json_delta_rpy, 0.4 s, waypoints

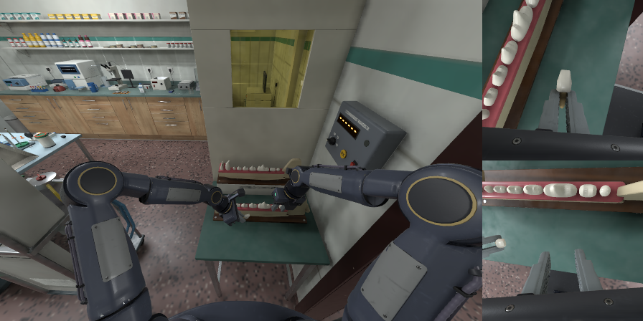R 461 -151 218, 15 23 -96, 11 -97 -21, 30. L 456 0 149, 11 -51 -85, -98 -20 -1, 8. Base. Camera 59 0 789, 78 1 -62, 1 -100 0

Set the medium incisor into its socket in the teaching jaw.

{"right": {"position": {"x": 24.4, "y": 88.6, "z": 36.7}, "rotation": {"roll": 9.8, "pitch": 7.5, "yaw": 6.9}}, "left": {"position": {"x": 21.9, "y": 8.6, "z": 47.9}, "rotation": {"roll": -16.4, "pitch": -3.2, "yaw": 0.5}}, "base": {"forward": 0.1, "left": -0.2, "turn_left": 0.0}}
